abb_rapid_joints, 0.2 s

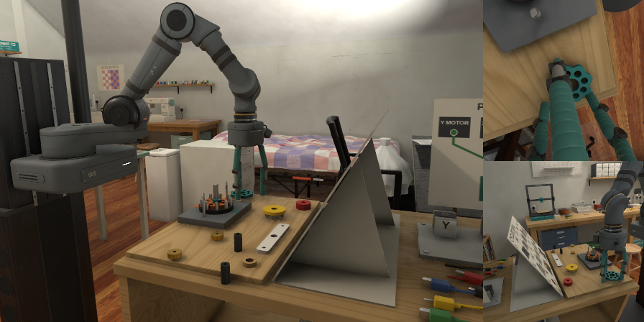R joints -43 24 28 115 -11 43 77, 490 217 31, 0 0 -100, -93 -36 0, 75. Torso joints 729. Base. Camera 891 -716 330, -40 90 -20, 92 40 -2
MoveAbsJ [-42.9,23.6,28.4,115.0,-11.0,42.7,77.0], vmax, fine, tool0;
g_MoveTo 75.3;
Set_torso [729.0];
Set_base [0.0,0.0,0.0];

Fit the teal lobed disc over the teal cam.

MoveAbsJ [-42.2,22.7,25.4,113.6,-12.5,48.0,75.7], vmax, fine, tool0;
g_MoveTo 71.5;
Set_base [-0.2,0.0,0.0];
